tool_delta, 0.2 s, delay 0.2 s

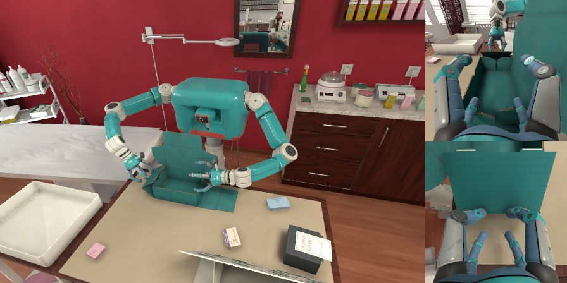R -370 747 824, 51 85 -14, -77 38 -52, 50, tips 0 -32 123, 31 0 123, 0 32 123, -32 0 123. L -98 685 743, -95 18 26, 7 -70 71, 105, tips 0 60 123, 59 0 124, 0 -59 123, -60 0 123. Base. Camera 817, -2 56 83, 100 4 0

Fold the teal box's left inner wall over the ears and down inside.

R502498519500500500500t500500500i501500501m500500500r500500500 L492492501500500498513i500500500m500487496r490500497 B500500500
